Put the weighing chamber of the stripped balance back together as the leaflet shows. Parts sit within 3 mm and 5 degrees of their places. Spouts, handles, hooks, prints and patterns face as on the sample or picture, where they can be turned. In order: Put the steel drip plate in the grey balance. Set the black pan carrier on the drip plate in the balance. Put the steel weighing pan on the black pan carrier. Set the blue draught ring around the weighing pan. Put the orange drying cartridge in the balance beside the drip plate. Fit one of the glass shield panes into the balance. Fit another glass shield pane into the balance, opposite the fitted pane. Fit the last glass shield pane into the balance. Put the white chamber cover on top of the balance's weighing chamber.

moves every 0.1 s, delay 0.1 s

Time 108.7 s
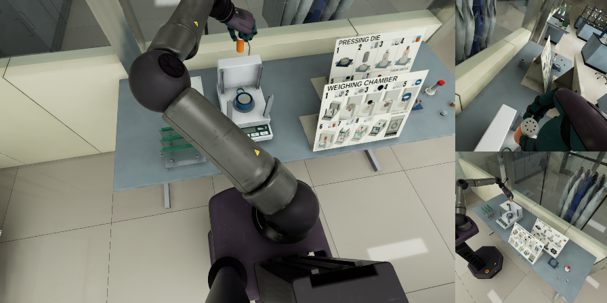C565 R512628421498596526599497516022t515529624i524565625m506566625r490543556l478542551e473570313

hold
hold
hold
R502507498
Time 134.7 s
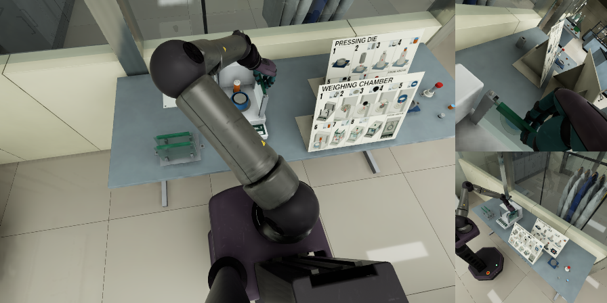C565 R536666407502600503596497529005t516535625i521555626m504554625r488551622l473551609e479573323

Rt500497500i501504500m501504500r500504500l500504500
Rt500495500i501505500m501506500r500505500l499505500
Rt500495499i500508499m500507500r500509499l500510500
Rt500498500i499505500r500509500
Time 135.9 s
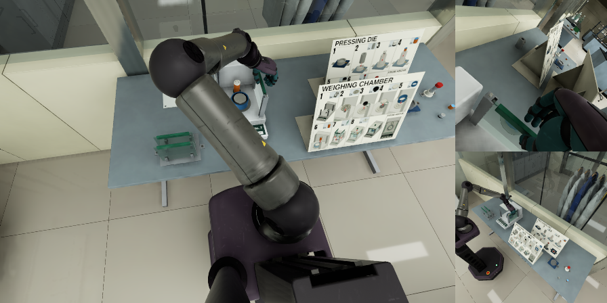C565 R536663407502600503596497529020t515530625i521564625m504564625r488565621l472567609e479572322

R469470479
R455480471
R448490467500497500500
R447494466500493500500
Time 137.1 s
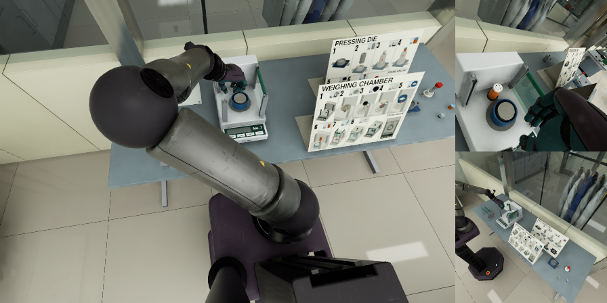C565 R501653386501600504576497565021t515529625i521565626m504565625r488565621l472567609e473556290

R477498485500475500500
R477498485500475500500
R478498484500476500500
R478498484500475500500
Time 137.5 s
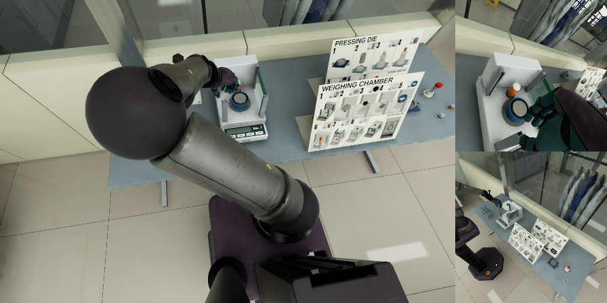C565 R494653381501600504555496584021t515529625i521565626m504565625r488565621l472567609e477551283

R478498484500476500500
R477498485501475500500
R477498484501475500500
R477497484500475500500
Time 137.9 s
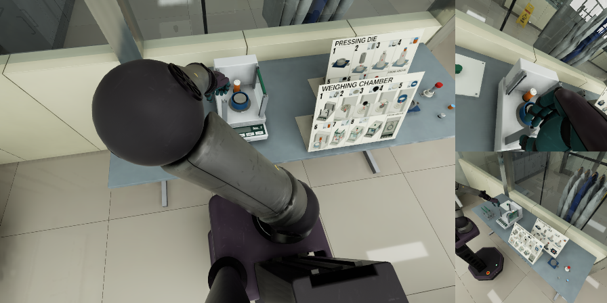C565 R486652376500600504530496595021t515529625i521565626m504565625r488565621l472567609e483546280

R476497484500475500500
R476497483500476500500
R474498483500476500500
R473498481500476500500
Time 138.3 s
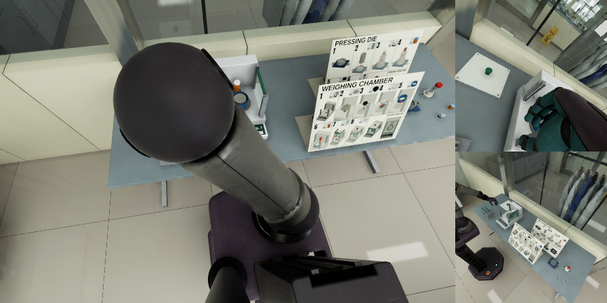C565 R478652371500600504503496600021t515529625i521565626m504565625r488565621l472567609e490541279

R470498480500475500500
R466497477500476500500
R458499473500482500500
R451503468
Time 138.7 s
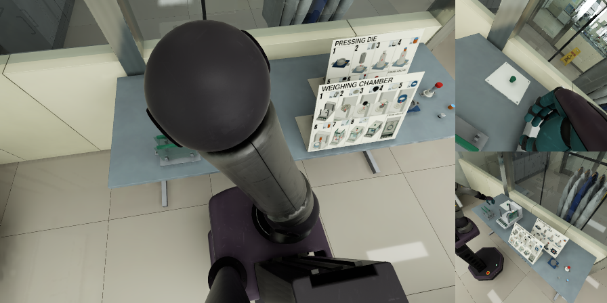C565 R468652365499600504477496597021t515529625i521565626m504565625r488565621l472567609e497537280

R448515467
R451529468
R464542476
R476548484
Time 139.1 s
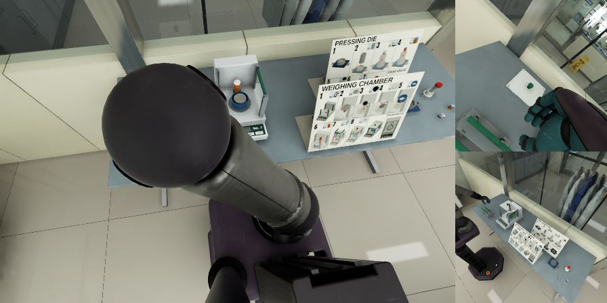C565 R452657355499600504471496596021t515529625i521565626m504565625r488565621l472567609e489541273

R488544491
R496535496
R500521498
R501510499
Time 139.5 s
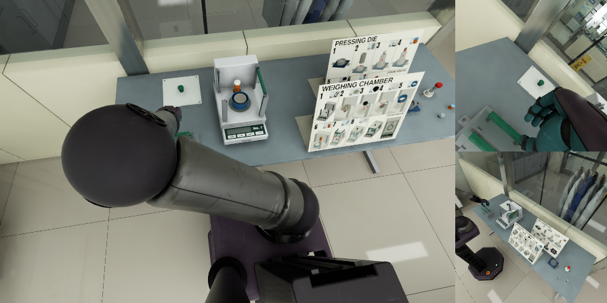C565 R447670352499600504471496596021t515529625i521565626m504565625r488565621l472567609e476551271

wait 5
R501499500
hold
hold
R501506500
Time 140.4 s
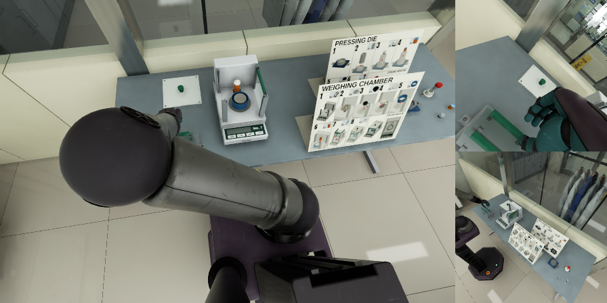C565 R447672352499600504471496596021t515529625i521565626m504565625r488565621l472567609e474553272

R501514500
R501522500
R501524500
R501522499
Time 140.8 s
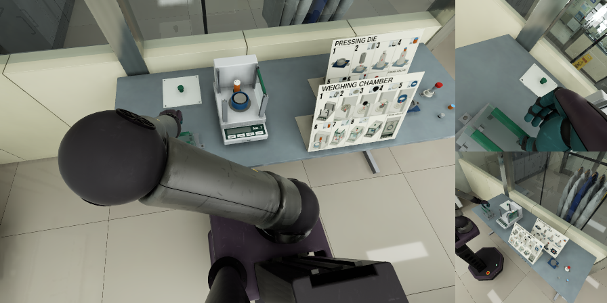C565 R447676353499600504471496596021t515529625i521565626m504565625r488565621l472567609e471555273

R501516499
R501510499
hold
hold
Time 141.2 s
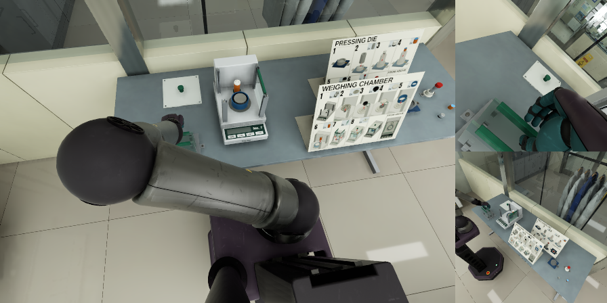C565 R447682353499600504471496596021t515529625i521565626m504565625r488565621l472567609e467560274

hold
hold
Rt500507500i500494500m500495500r500495500l500494500
hold
Rt500507500i500494500m500494500r500495500l500494500
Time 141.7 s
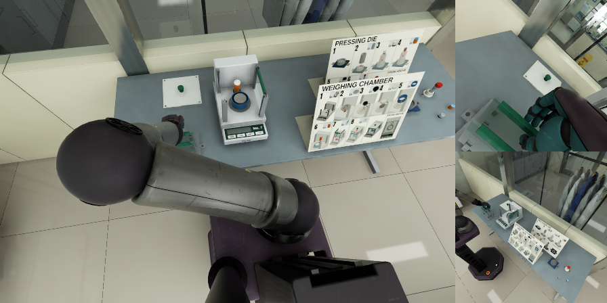C565 R447682353499600504471496596016t515532625i521562626m504563626r488563622l472564610e467561274

Rt500506500i500494500m500494500r500495500l500494500
Rt500506500i500494500m500494500r500495500l500494500
Rt500501499i500499499m500494499r500495500l500494500
Rt500505499i500496499m500499500r500493500l501494500
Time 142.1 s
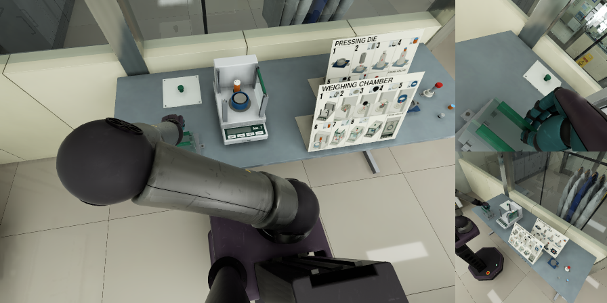C565 R447682353499600504471496596006t515536626i521558627m504556626r488557622l472557610e467561274

Rt501513496i500493498m500498499r500493500
Rt502521493i499490497m500497498
Rt502524491i499488495m500495497r500497498
Rr501496498
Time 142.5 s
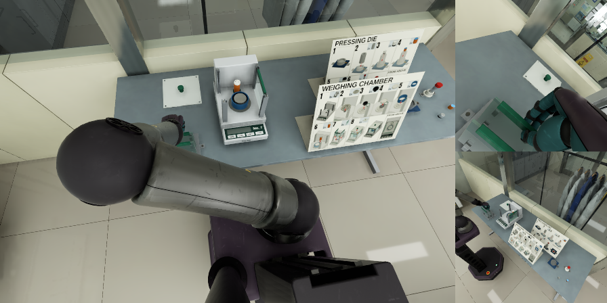C565 R447682353499600504471496596004t515537625i521557626m504555626r487552623l473552610e467560274

Ri499487495
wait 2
R501491500
R501482500
R501472500501499500500
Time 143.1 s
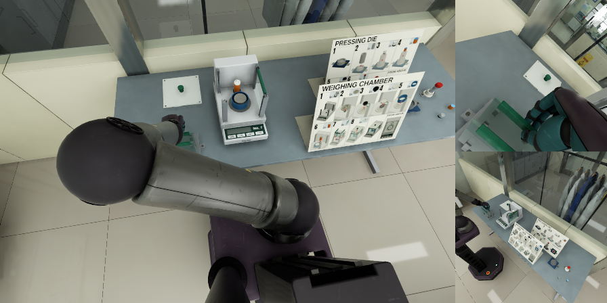C565 R447681353499600504471496596004t515537625i521557626m503555625r487553622l473552610e467560274

R501466500501497500500
R502458500501492500500
R503453501501486500500
R506450503501481499500
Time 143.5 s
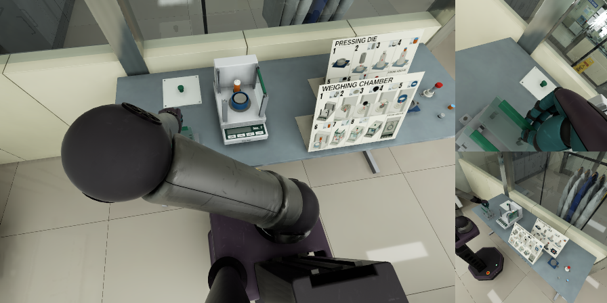C565 R447671353499600504466495594004t515537625i521557626m503555625r488552622l473552610e474553273

R509452506501478499500
R509458508501479499500
R510465508501481500500
R509470508501483500500
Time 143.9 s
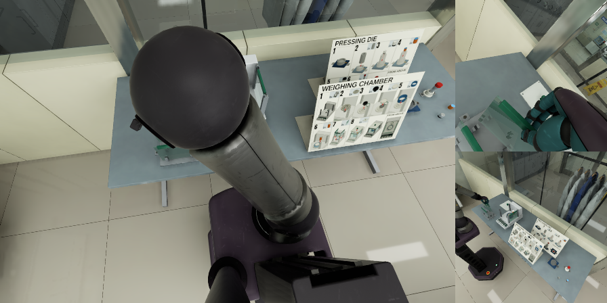C565 R449657355499600505446496584004t515538625i521557626m503555625r488552622l473552610e493539281

R509474507501485500500
R510477508501487500500
R510479508501488500500
R510481508501488500500
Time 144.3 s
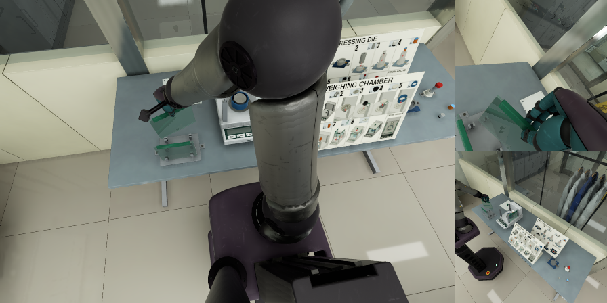C565 R452650357499600505433495574004t515538625i521557626m503555625r488552622l473552610e511534291

R510482509501487500500t500522491m501496498
R512482510501486500500
R513483510500486500500e550506526
R515481512500485500500e551510525
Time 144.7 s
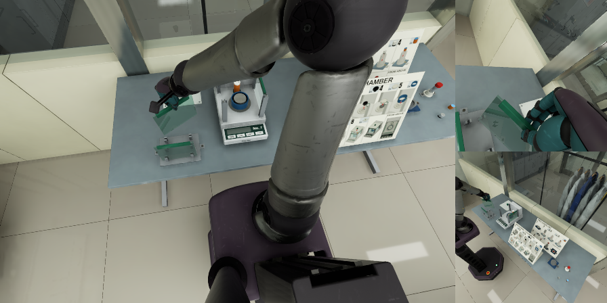C565 R455645360499600506423495564004t515538625i521557626m504555625r488552622l473552610e527534300

R517480515501482500500e557515529
R520479518501478500500e564522533
R524478521501476500500e567529534
R526479523501476501500e565535534
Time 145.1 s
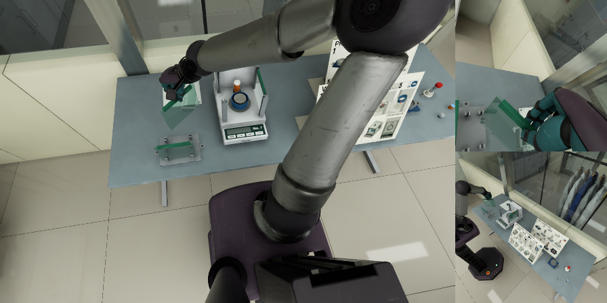C565 R460639365499600506412496547004t515538625i521557626m504555625r488552622l473552610e544538309

R527480524502476501500e560540532
R528482525502476500500e553542530
R529483526502475500500r501496498e545543528
R530484526501475500500e536542526
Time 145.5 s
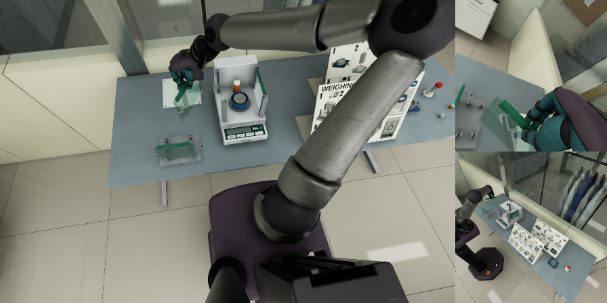C565 R467634373497600507403495522004t515538625i521557626m504555625r488552622l473552610e563549319

R531485527501475500500e528540525
R532484528501476499500e520538524
R533483530501476499500e513535523
R535482532501477499500
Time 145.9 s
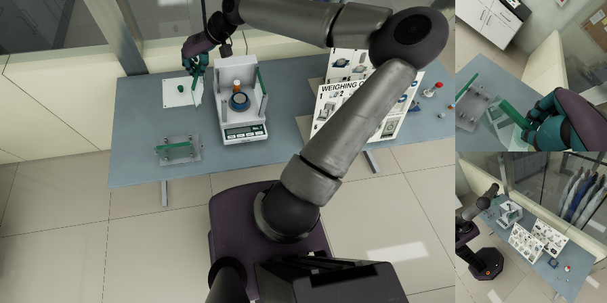C565 R477629382495600507400496495004t515538625i521557626m504555625r488552622l473552610e573562326

R538481535501479499500
R539484535501483499500
R533495530
R525506522
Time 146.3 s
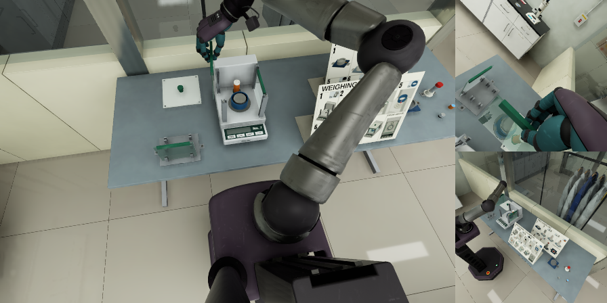C565 R488623393494600507404497473004t515538625i521557626m504555625r488552622l473552610e575571333

R514514512
R507514505t499522492m500497499r500496498
R502509500
hold
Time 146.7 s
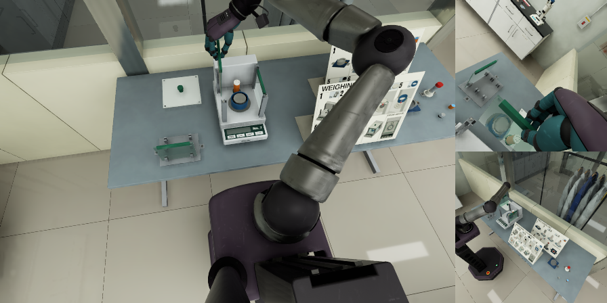C565 R493627398495600507404497471004t515538625i521557626m504555625r488552622l473552610e575575335

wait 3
R500499499
hold
hold
R499499499
hold
hold
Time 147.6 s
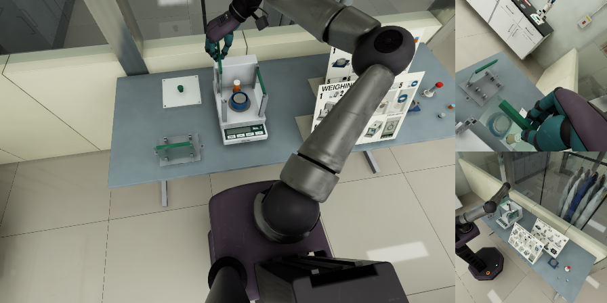C565 R493628398495600507404497471004t515538625i521557626m504555626r487552622l473552610e575575335

hold
R500501498500497499500
R500504498500495498500
R500506498499495498500
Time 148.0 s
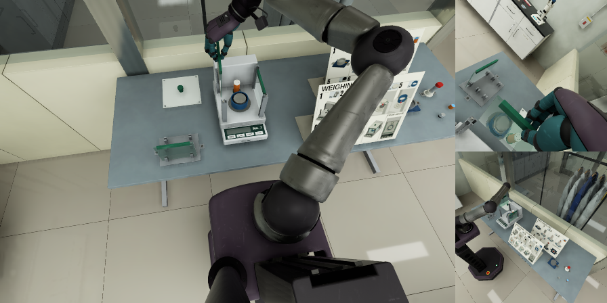C565 R493628398495600507405498469004t515538625i521557626m504555626r487552622l473552610e575575336

R500507498499496498500
hold
hold
hold
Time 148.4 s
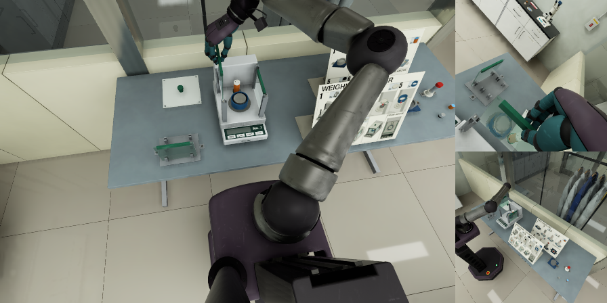C565 R493631397497600506406499465004t515538625i521557626m504555626r487552622l473552610e573576337

hold
R501500499
R501501499
R501503499500499500500
R500503499t498521491
R500503498
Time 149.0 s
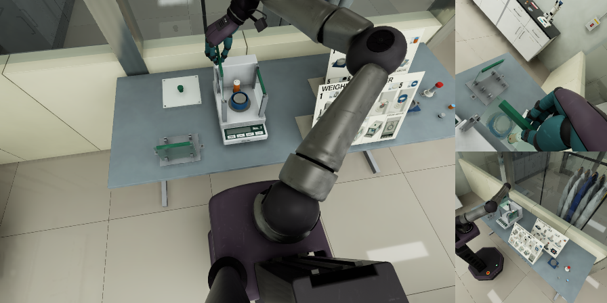C565 R493631397497600506406499465004t515538625i521557626m504555626r487552622l473552610e573577337

R500503498
R501503497
R501503497
R501504498
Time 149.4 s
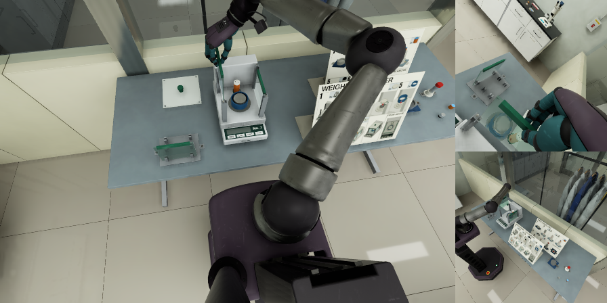C565 R493633397497600506407499464004t514538625i521557626m504555626r487552622l473552610e574577338

R500504498
R500504499
R500504500499500500500
R500504501498500500500
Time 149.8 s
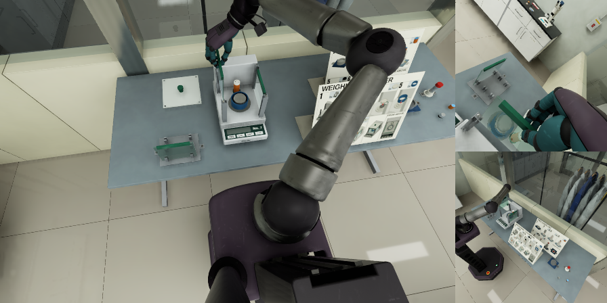C565 R493634397497600506407499465004t514538625i521557626m504555625r487552622l473552610e574578338

R500504503
R500503503498500499500
hold
hold
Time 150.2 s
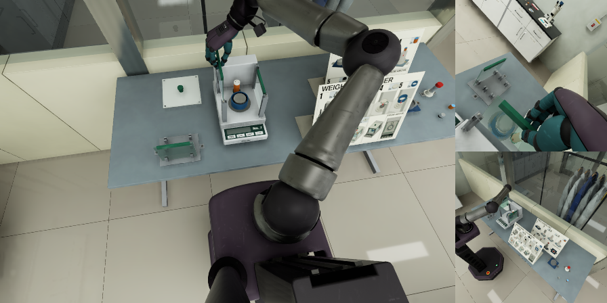C565 R493636398497600504407499465004t514538625i521557626m504555625r487552622l473552610e573579339

hold
hold
R499502501498500500500
R499507502496501499500
R499513504495501499500
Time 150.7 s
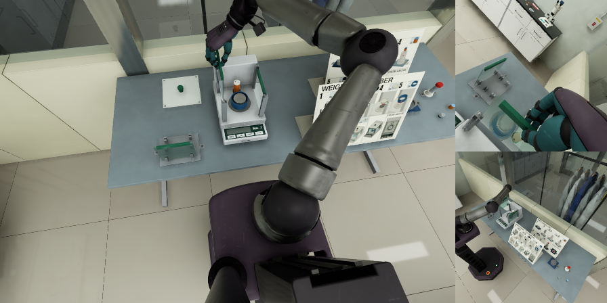C565 R493636398498600503406499465004t514538625i521557626m504555625r487552622l473552610e572580340

R499518504496500499500
R500524503497500499500e497518510
R500529501
R500532500
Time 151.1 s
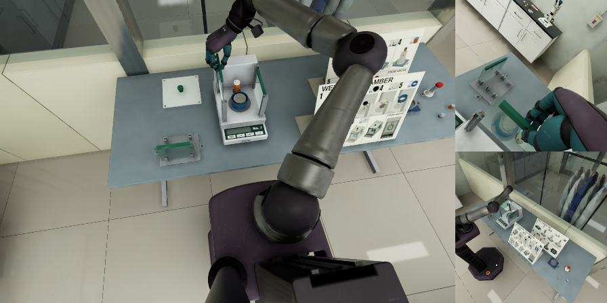C565 R493642399499600498406498465004t514538625i521557626m504555625r487552622l473552610e570583343

R500534499
R500534499500500500500
R500535499
R500531499
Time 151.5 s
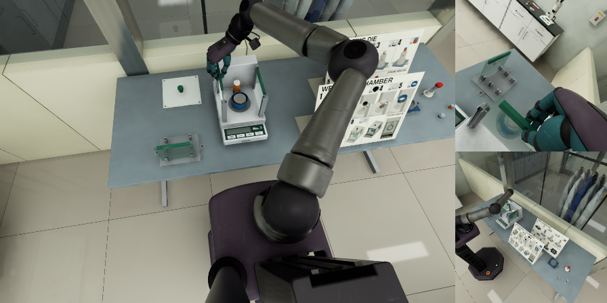C565 R493653400499600497406498465004t514538625i521557626m504555625r487552622l473552610e571589345

R500527499
R501521499
R501517499
R501512499
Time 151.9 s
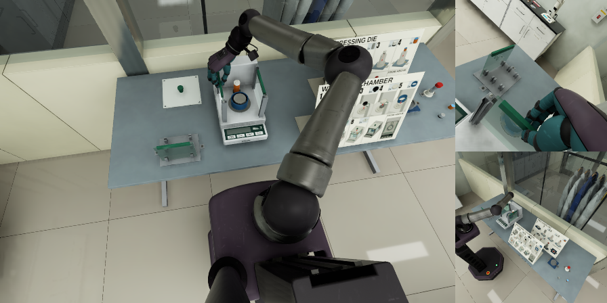C565 R493663400499600497406498465004t514538625i520557626m504555625r487552622l473552610e571594346

R500508499
R500505499t498521492i500487495r501495497
hold
hold
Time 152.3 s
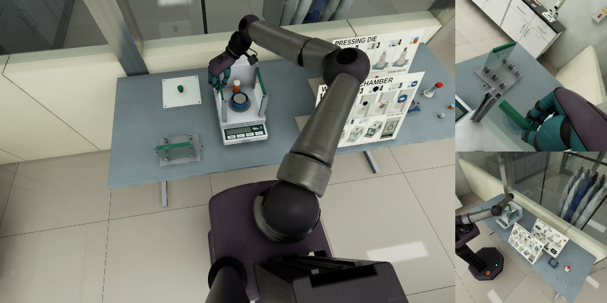C565 R493666400499600497406498465004t514537625i521557626m504555625r487552622l473552610e571595347

hold
Rt499511497i499494498m500499500r500498499
Rt500501500i499500500m500501500r500500501
Rt500498500i500502500m500502500r500502500l500502500
Rt500496500i500504500m500504500r500504500l500505500
Rt500493499i500507499m500507500r500507500l500512500
